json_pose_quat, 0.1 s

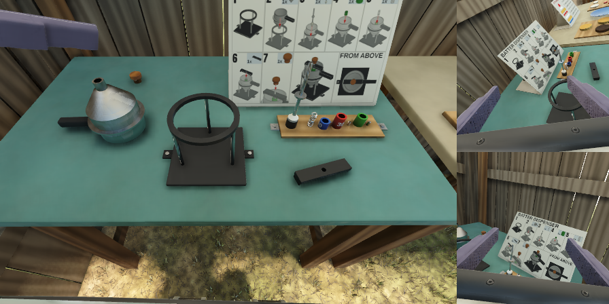R 366 -329 332, 86 51 -7, 51 -86 2, 128. L 426 196 314, 59 -71 -38, -81 -55 -23, 128. Base. Camera 145 2 397, 61 2 -79, 3 -100 0
{"right": {"position": [0.366, -0.329, 0.332], "rotation": [0.175, -0.703, -0.200, -0.659], "gripper": 0.128}, "left": {"position": [0.426, 0.196, 0.314], "rotation": [0.172, 0.702, -0.444, 0.529], "gripper": 0.128}, "base": [0.000, 0.000, 0.000]}

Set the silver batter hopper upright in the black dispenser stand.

{"left": {"position": [0.443, 0.213, 0.287], "rotation": [0.153, 0.758, -0.419, 0.477]}}
